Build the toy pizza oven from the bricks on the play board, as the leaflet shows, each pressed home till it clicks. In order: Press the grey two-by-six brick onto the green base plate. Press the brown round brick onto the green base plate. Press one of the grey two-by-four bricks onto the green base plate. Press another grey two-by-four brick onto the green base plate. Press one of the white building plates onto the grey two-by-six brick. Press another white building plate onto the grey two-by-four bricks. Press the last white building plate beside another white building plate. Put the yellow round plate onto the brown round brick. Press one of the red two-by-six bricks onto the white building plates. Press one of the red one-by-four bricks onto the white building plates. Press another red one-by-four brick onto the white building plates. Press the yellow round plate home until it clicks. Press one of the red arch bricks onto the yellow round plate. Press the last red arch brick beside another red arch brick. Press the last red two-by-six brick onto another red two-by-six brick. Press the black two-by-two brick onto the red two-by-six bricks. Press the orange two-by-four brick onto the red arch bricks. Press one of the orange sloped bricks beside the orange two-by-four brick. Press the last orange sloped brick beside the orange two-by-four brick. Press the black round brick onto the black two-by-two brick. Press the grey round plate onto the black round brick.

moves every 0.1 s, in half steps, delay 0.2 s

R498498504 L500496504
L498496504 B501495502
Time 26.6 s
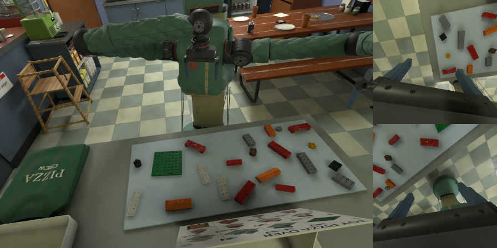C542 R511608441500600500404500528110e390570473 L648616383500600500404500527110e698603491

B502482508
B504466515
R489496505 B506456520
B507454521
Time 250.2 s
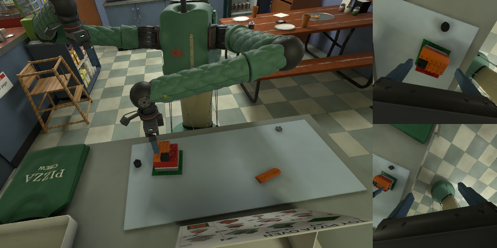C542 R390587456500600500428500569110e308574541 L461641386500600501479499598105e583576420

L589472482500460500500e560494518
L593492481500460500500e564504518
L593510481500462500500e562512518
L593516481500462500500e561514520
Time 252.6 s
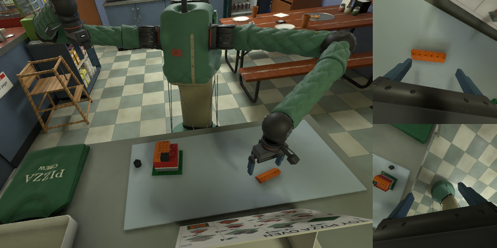C542 R391586455500600500428500569110e308574541 L564667363500600500405499468110e650588455

L508506500500494500500
L502502502
L500498502
hold
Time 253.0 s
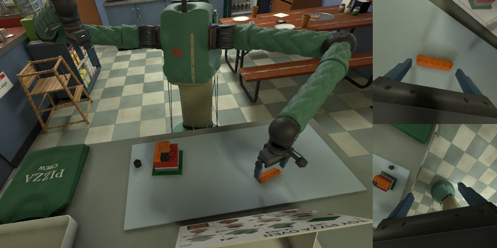C542 R390586455500600500428500569110e308574541 L568670362499600500408499461110e651589456

hold
hold
L500496502
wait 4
L497496504
hold
L498496502
hold
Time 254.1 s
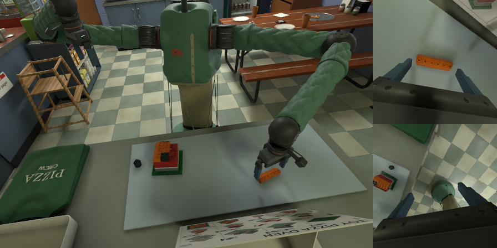C542 R390586455500600500428500569110e308574541 L568670362499600500408499461110e651590456

hold
L501508504500500498500
L501518504
L501526504
L502524502
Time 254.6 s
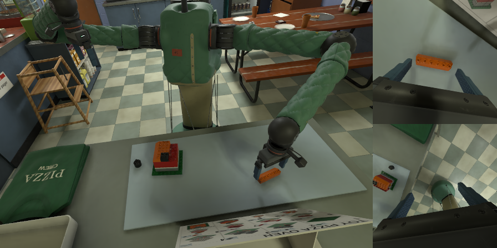C542 R390586455500600500428500569110e308574541 L568670362500600500408500461110e651590456

L502518502
L500508502
L500502502
hold
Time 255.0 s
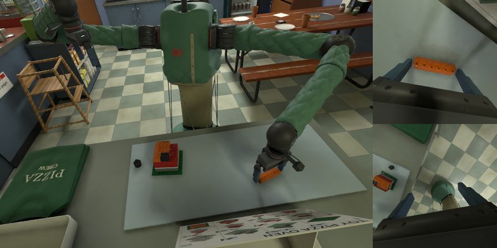C542 R390586455500600500428500569110e308574541 L568676363500600500408500461110e651592455

L500498502500498500460
L499498504500498500460
L499496504500500500460
L502496502500500500460
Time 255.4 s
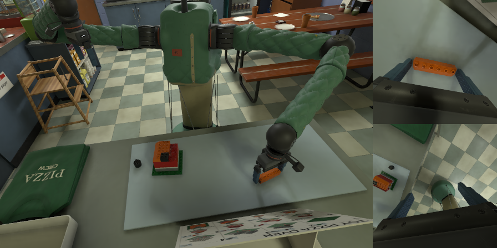C542 R390586455500600500428500569110e308574541 L568677363500600500408500461110e651592455

L502496502500500500490
L500498502500500500490
L500496502498500500490
hold
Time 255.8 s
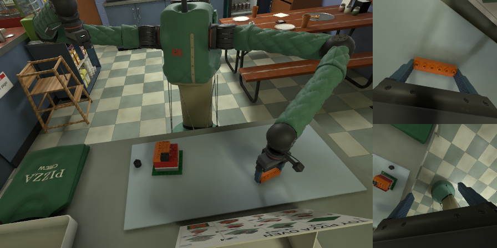C542 R390586455500600500428500569110e308574541 L568677363500600500408500460095e651592455

L500496502500500500500
hold
hold
hold
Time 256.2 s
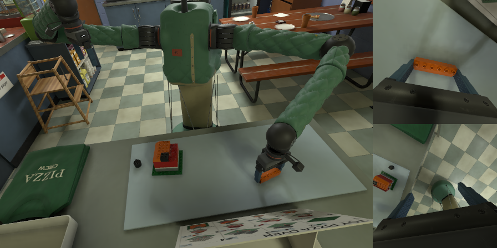C542 R390586455500600500428500569110e308574541 L568677363500600500408500461095e651592455

L489486506500504500500e486492487
L474476509500508500500
L461472513500518500500
L453474513500528500500
L444476514500534500500
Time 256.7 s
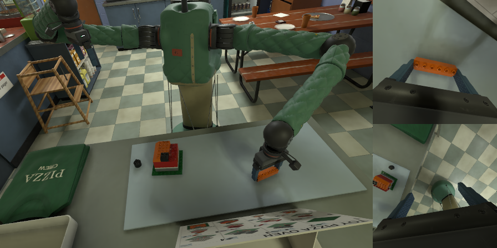C542 R391586455500600500428500569110e308574542 L566675363500600500407500463095e650590455

L440476517500538500500e467488471
L439476519500540500500e465484471
L439476519500540500500
L439478519500540500500
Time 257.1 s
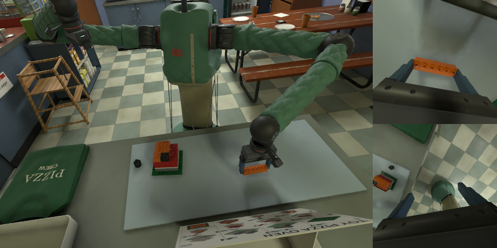C542 R390587455500600500428500569110e308574541 L554670367500600500401500489095e646589451

L440480517500538500500
L440478517500538500500
L440478517500538500500e461494470
L437480519500540500500e459492470
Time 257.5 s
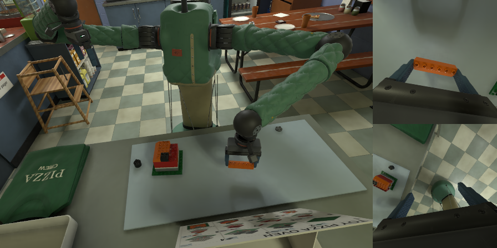C542 R390586455500600500428500569110e308574541 L542666370500600500401500514095e640586446

L439482519500540500500e457492469
L439480519500540500500e455492469
L440480517500540500500e453494469
L440482517500538502500e455496471
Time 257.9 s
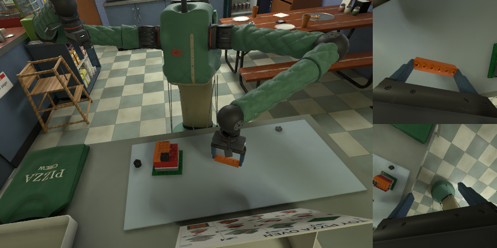C542 R390586455500600500428500569110e308574541 L528662373500600500411501545095e634584442

L439482519500538502500
L439480519500538500500
L440482517500538500500
L440484517500540500500
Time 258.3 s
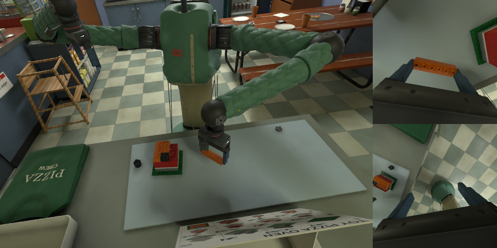C542 R390587455500600500428500569110e308574541 L515659377500600500427500568095e626582437

L442484517500540500500e446498471
L441482519500538500500e448494474
L439482519500538502500e444498473
L440484517500538502500e448498476
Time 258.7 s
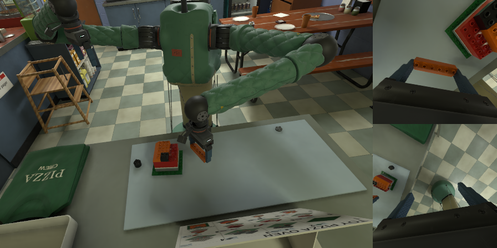C542 R390587455500600500428500569110e308574542 L502656380500600500449500586095e617581432

L440486517500540500500
L440484517500540500500
L441486519500538500500
L450488517500532502500
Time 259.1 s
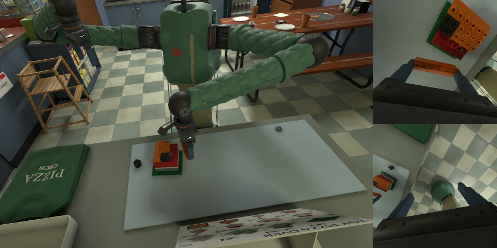C542 R390587455500600500428500569110e308574541 L489653383500600500475500597095e608579428

L461492513500526502500
L474496507500518502500e466504487
L485498505498512500500
L493498505
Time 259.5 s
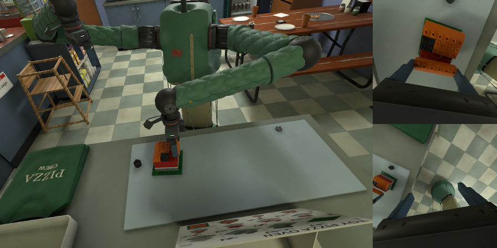C542 R390587455500600500428500569110e308574541 L478651386500600500497500600095e599579425

L499498504500502500500
hold
hold
hold
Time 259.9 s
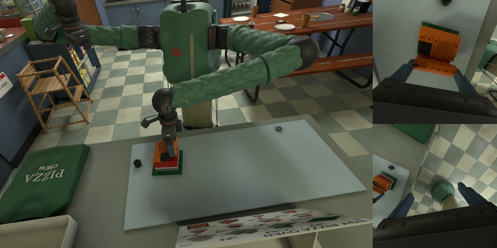C542 R390587456500600500428500569110e308574541 L477651387500600499501501600095e597578424

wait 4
L504498501
hold
hold
hold
L502500500
L500504498
L500514498
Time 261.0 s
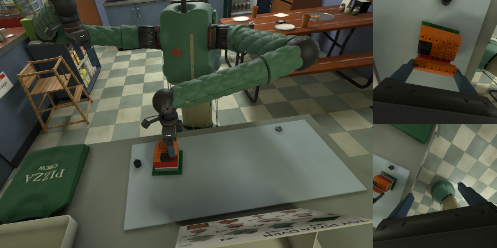C542 R390587455500600500428500569110e308574541 L477652386500600499501501600095e597579424

L500522500
L500524502
L500520502
L500512502
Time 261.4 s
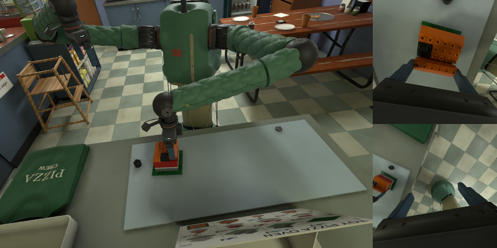C542 R390587455500600500428500569110e308574541 L477655386500600500501500600095e597580423

L502506502
L502504502
L502504500
hold
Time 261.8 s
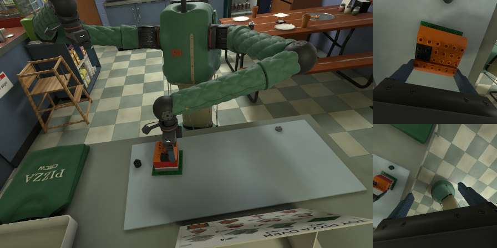C542 R390587455500600500428500569110e308574541 L476658386500600500501500600095e596582423

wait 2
L500502502
hold
L500502502
hold
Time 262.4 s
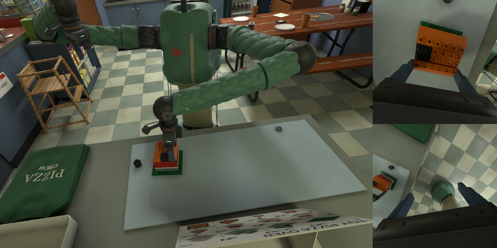C542 R390587456500600500428500569110e308574541 L476658386500600500501500600095e596583423

L502502502
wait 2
L502514502
L502524502e487516493
L502532502e487516493
L502538502
